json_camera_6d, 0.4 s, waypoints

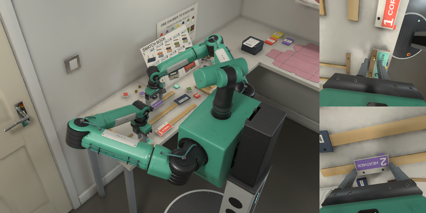R -32 -28 1853, 1 74 67, -68 50 -54, 99. L -92 168 1610, 1 74 68, 72 47 -52, 27. Base. Camera 2055, 0 -74 -68
{"right": {"position": [-0.032, -0.028, 1.853], "rotation": [0.732, 0.455, -0.506, -0.681, 0.497, -0.538], "gripper": 0.099}, "left": {"position": [-0.092, 0.168, 1.610], "rotation": [0.697, -0.491, 0.522, 0.717, 0.466, -0.519], "gripper": 0.027}, "base": [0.000, 0.000, 0.000]}

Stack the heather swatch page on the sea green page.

{"right": {"position": [-0.033, -0.057, 1.813], "rotation": [0.733, 0.457, -0.505, -0.681, 0.496, -0.539], "gripper": 0.096}, "left": {"position": [-0.097, 0.140, 1.581], "rotation": [0.780, -0.433, 0.452, 0.626, 0.525, -0.577], "gripper": 0.027}, "base": [0.000, 0.000, 0.000]}
